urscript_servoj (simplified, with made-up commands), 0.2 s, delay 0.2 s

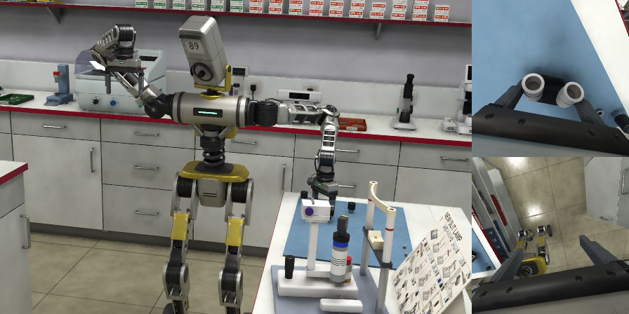R joints -5 132 44 103 -39 106 -140, 301 -269 483, 0 0 -100, 0 -100 0, 110. L joints 96 130 -124 126 -112 69 -50, 140 474 43, 0 0 -100, -78 -63 0, 90. Torso joints 415. Base. Camera 2252 458 846, -95 -15 -28, -17 98 4
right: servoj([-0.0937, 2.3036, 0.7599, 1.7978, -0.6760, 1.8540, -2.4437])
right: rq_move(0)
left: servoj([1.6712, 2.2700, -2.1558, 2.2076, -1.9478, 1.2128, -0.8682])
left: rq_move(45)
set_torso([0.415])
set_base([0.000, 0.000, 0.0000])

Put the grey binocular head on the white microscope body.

right: servoj([-0.0926, 2.3012, 0.7591, 1.7987, -0.6770, 1.8546, -2.4443])
left: servoj([1.6468, 2.2870, -2.0852, 2.2371, -1.9106, 1.2514, -0.8844])
left: rq_move(69)
